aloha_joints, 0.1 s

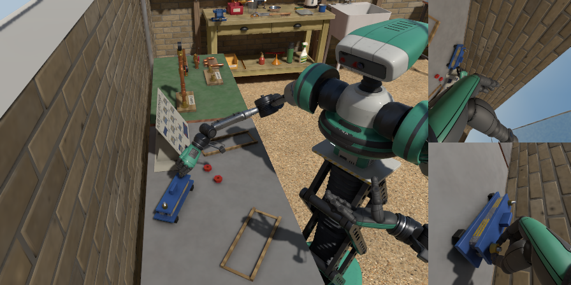R joints -5 51 5 94 57 -40 -54, 498 -480 90, 38 -42 -83, 77 64 3, 6, tips 15 32 124, 15 62 125, 6 45 63, -10 43 56, -22 42 51. L joints -9 32 20 123 130 -55 92, 394 209 448, 8 -64 77, -62 57 54, 96, tips 15 12 123, 21 -106 124, 4 -106 125, -13 -107 122, -28 -104 102. Torso joints 384. Base. Camera 1022 481 1028, -48 -66 -58, -80 60 -2
[-0.155, 0.563, 0.346, 2.155, 2.273, -0.966, 1.608, 1.00, 0.015, 0.012, 0.123, 0.021, -0.106, 0.124, 0.004, -0.106, 0.125, -0.013, -0.107, 0.122, -0.028, -0.104, 0.102, -0.095, 0.895, 0.092, 1.636, 0.990, -0.703, -0.947, 0.06, 0.015, 0.032, 0.124, 0.015, 0.062, 0.125, 0.006, 0.045, 0.063, -0.010, 0.043, 0.056, -0.022, 0.042, 0.051, 0.384, 0.000, 0.000, 0.000]

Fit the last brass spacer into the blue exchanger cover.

[-0.155, 0.563, 0.346, 2.155, 2.273, -0.966, 1.608, 1.00, 0.015, 0.012, 0.123, 0.021, -0.106, 0.124, 0.004, -0.106, 0.125, -0.013, -0.107, 0.122, -0.028, -0.104, 0.102, -0.098, 0.889, 0.088, 1.627, 0.991, -0.691, -0.956, 0.00, 0.016, 0.046, 0.120, 0.018, 0.047, 0.120, 0.006, 0.045, 0.063, -0.010, 0.043, 0.056, -0.022, 0.042, 0.051, 0.384, 0.000, 0.000, 0.000]
